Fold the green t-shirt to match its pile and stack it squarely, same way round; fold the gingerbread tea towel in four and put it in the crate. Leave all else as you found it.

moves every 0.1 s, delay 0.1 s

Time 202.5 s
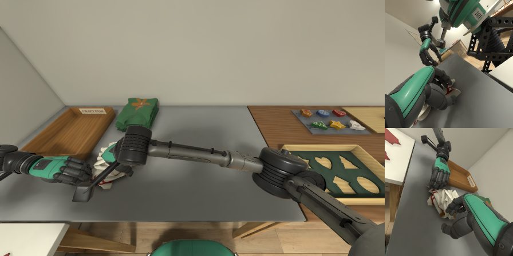C545 R447598297494600504413493549030t515524624i521569625m504569625r488570621l472572609e554574287 L403616293550587497414550507028t515475624i521432625m504432625r487431622l472429609e375541234 E500536

Lt500499500i500499500r500503500l500504500
L500500500499500500500t501492499i500503500m500501500r500505500l500505500
Lt500498500i500501500r500501500l500501500
Lt500495499i500502500m500501500r500503500l500502500
L501501499t501489497i500505499m500503499r500503500l500503500
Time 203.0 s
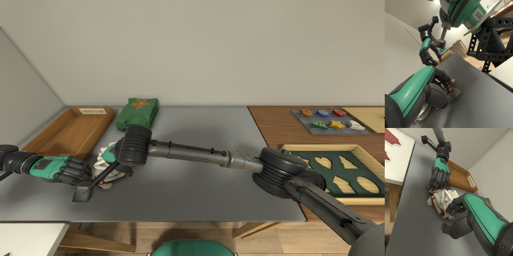C545 R447598297494600504413493549030t515524624i521569625m504569625r488570621l472572609e554574287 L403616293550587496414550506023t515471624i521433625m504432625r487434622l472432609e375541235 E500536

L501501500t500501500i500500501m500500501r500501500l501501500
L501501500t500497500i500502500m500501500r500502500l501502500
L501501500t499505502i500500501m500501501r501500500l501500500
L502501500t500501501i500504500m500505500r500502500l500502500
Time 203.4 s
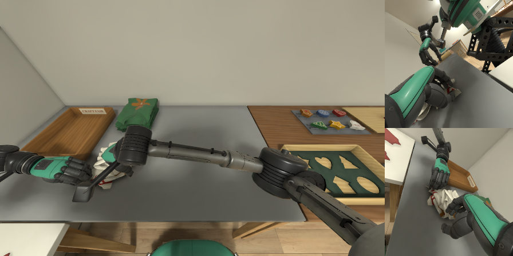C545 R447598297494600504413493549030t515524624i521569625m504569625r488570621l472572609e554574287 L403616293550587496414550506017t515466623i521435625m504434625r487437622l473435609e375541235 E500536

L502501500t500501501
L501501500t500498500i500505500m500505500r500503500l500503500
L501502500t501491498i500505499m500502499r500505500l500505500
Lt502482494i499510497m500504498r500505500l500505500
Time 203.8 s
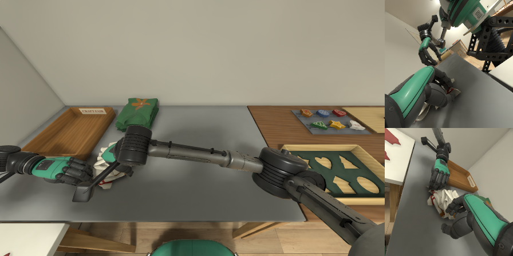C545 R447598297494600504413493549030t515524624i521569625m504569625r488570621l472572609e554574287 L404617293550587496414550506012t515467624i521440626m504439625r487439622l473437609e375541235 E500536

L500501500t502476490i499513495m500506497r500504500l500504500
hold
Lt502485493
Lr500501500l500501500
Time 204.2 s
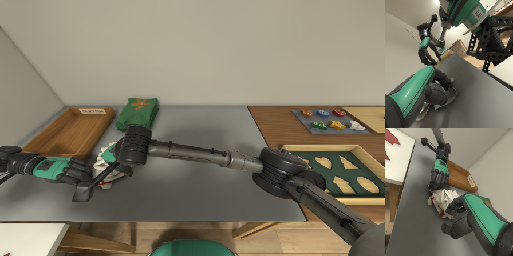C545 R447598297494600504413493549030t515524624i521569625m504569625r488570621l472572609e554574287 L404617293550587496414550506000t516456621i521444624m504443623r487445622l472443609e375541235 E500536

Lm500504499l500502500
Lt502485493i500511496r500501500
Lr500501500
Lr500501500
Lt502484493m500504499
Lr500501500
Ll500501500
Li499512495m501505498r500501500
Lt501484493
L500499500i498513495
L500497500
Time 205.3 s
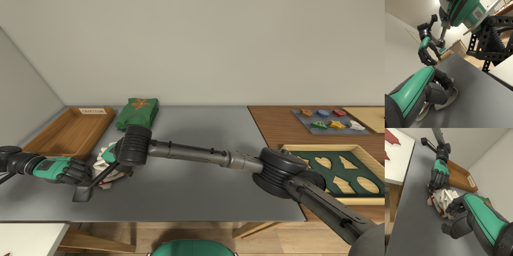C545 R447598297494600504413493549030t515524624i521569625m504569625r488570621l472572609e554574287 L404617293550587496414550506000t517454621i521443625m504444624r487447622l472445609e375541235 E500536

L500494499500499501500r500501500l500501500
L500491498
L499488498500498501500
L498487498501498501500
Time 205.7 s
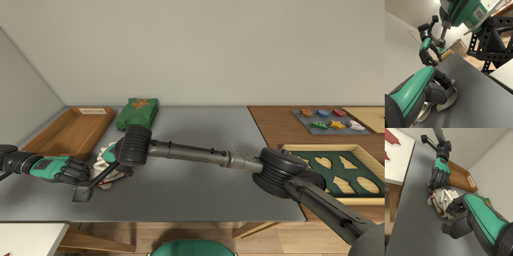C545 R447598297494600504413493549030t515524624i521569625m504569625r488570621l472572609e554574287 L404614293549587497413549505000t516454621i520443625m504444624r487448622l472446609e375540232 E500536

L498488497500498502500
L498489497500498502500
L498490498500497501500
L496492498500497501500
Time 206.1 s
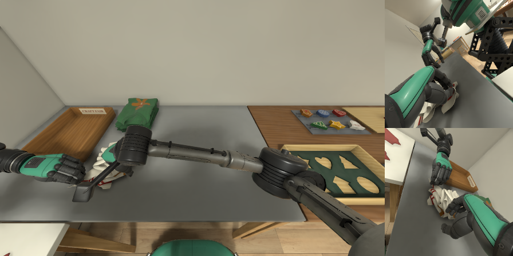C545 R447598297494600504413493549030t515524624i521569625m504569625r488570621l472572609e554574287 L403609292547588499412547502000t516454621i520443625m504444624r487448622l472446609e374539227 E500536

L493493497500497501500
L491494497500497501500
L489494497500497501500
L487494497500497501500
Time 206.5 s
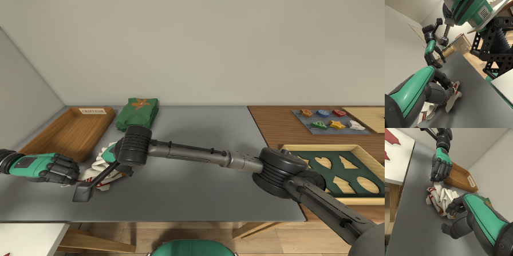C545 R447598297494600504413493549030t515524624i521569625m504569625r488570621l472572609e554574287 L399607291545589501411545498000t516454621i520443625m504444624r487448622l472446609e374538223 E500536

L486495497500496502500
Re501500500 L486496498500496502500e500503491
L488496498500497501500
L489496498500498501500
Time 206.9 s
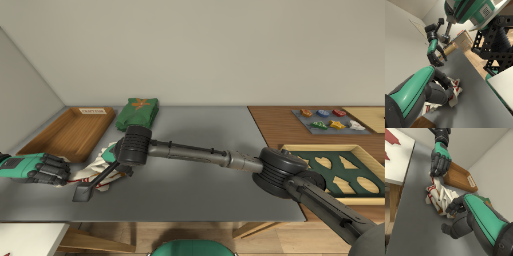C545 R447598297494600504413493549030t515524624i521569625m504569625r488570621l472572609e554574287 L393605290543590504410543493000t516454621i520443625m504444624r487448622l472446609e374538220 E500536

L491497497499498501500
L493498499
L496499500500499501500
hold
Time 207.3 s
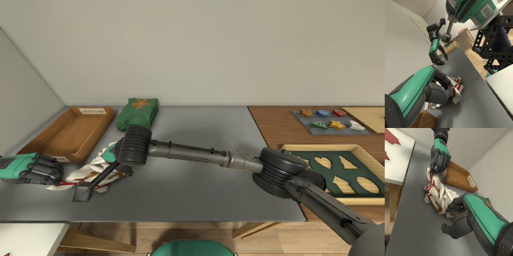C545 R447598297494600504413493549030t515524624i521569625m504569625r488570621l472572609e554574287 L390604289542591504410542491000t516454621i520443625m504444624r487448622l472446609e374538219 E500536

hold
L500499499
hold
hold
L500500500
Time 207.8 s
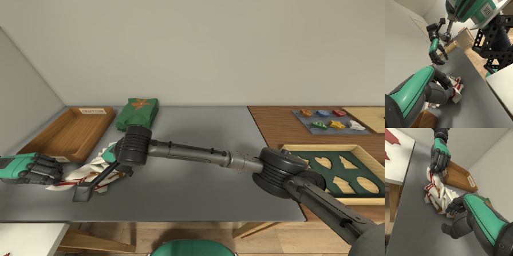C545 R447598297494600504413493549030t515524624i521569625m504569625r488570621l472572609e554574287 L390604289542591504410542491000t516454621i520443625m504444624r487448622l472446609e374538219 E500536

hold
hold
hold
hold
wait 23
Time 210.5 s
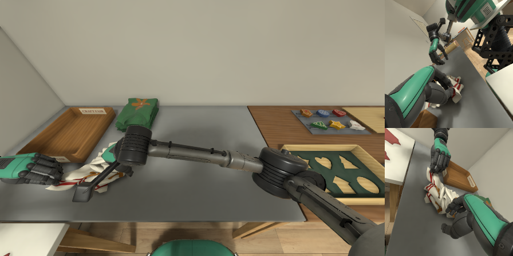C545 R447598297494600504413493549030t515524624i521569625m504569625r488570621l472572609e554574287 L390604289542591504410542491000t516454621i520443625m504444624r487448622l472446609e374538219 E500536

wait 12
R497500499501500501500t500498500i500502500m500501500r500501500l500501500
R494501499501500502500t500497500i500503500m500503500r500503500l500503500
R488503498502500505500
R484505497504500507500t500497500i500503500m500503500r500503500l500503500
R480506496505500508500
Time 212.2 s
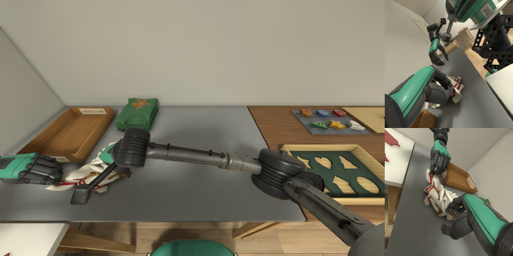C545 R443599297489599506413488549035t515522624i521572625m504572625r487573621l472575609e552576286 L390604289542591504410542491000t516454621i520443625m504444624r487448622l472446609e374538219 E500536

R477507496505500509500t500497500i500503500m500503500r500503500l500503500
R474508496506500510500m500502500r500502500
R473508496506500511500t500497500i500502500m500503500r500503500l500503500e491506494
R474509496506501511500e491499499
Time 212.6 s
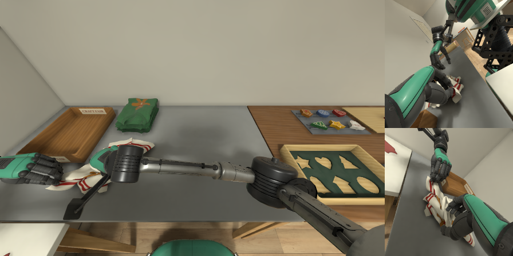C545 R432602295476596513416473547041t515519624i521575625m504575625r487576621l472578609e548580282 L390604289542591504410542491000t516454621i520443625m504444624r487448622l472446609e374538219 E500536

R475509496506501510500t500497500i500502500m500503500r500502500l500502500e491498499
R477509496506500509500i500502500e490504495
R481509496505500508500t500497500i500503500m500502500r500503500l500503500
R486509497503500506500
